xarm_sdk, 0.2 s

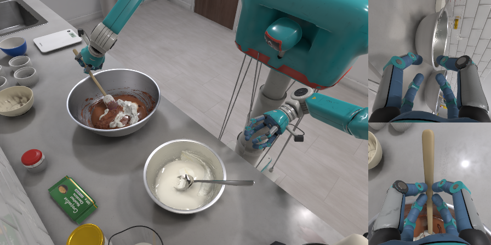R 620 -533 1051, 19 -60 -77, -70 46 -54, 15, tips 0 -14 120, 14 0 120, 0 14 121, -15 0 122. L 412 128 1032, 90 -21 -38, 42 63 65, 35, tips 0 24 123, 25 0 123, 0 -24 123, -24 0 123. Camera 900 286 1614, -48 -45 -75, -72 69 4
right.set_servo_cartesian([619.8, -532.6, 1051.0, -145.3, -19.7, -136.6])
right.set_gripper_position(100)
right.move_thumb(0.0, -13.9, 120.4)
right.move_index(14.1, 0.0, 120.4)
right.move_middle(0.0, 14.2, 120.6)
right.move_ring(-14.6, 0.0, 121.7)
left.set_servo_cartesian([412.1, 128.4, 1031.5, 120.0, 40.9, 97.6])
left.set_gripper_position(233)
left.move_thumb(0.0, 24.0, 123.1)
left.move_index(24.6, 0.0, 123.3)
left.move_middle(0.0, -24.0, 123.4)
left.move_ring(-24.1, 0.0, 123.3)

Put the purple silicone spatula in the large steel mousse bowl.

right.set_servo_cartesian([620.1, -532.3, 1050.4, -145.3, -19.7, -136.5])
right.set_gripper_position(219)
right.move_thumb(0.0, -23.9, 121.9)
right.move_index(24.7, 0.0, 121.9)
right.move_middle(0.0, 25.3, 122.1)
right.move_ring(-26.1, 0.0, 122.2)
left.set_servo_cartesian([412.0, 128.5, 1031.5, 120.0, 40.9, 97.6])
left.set_gripper_position(232)
left.move_thumb(0.0, 23.5, 122.5)
left.move_index(24.9, 0.0, 123.0)
left.move_middle(0.0, -23.8, 123.5)
left.move_ring(-23.9, 0.0, 123.0)
